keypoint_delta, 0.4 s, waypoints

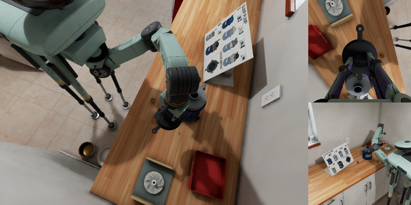R 74 550 196, 0 100 1, -71 0 71, 34. Base. Camera 798, 2 91 41, 100 -2 0

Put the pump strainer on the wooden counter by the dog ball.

R402561410494500504505500493 B500500500
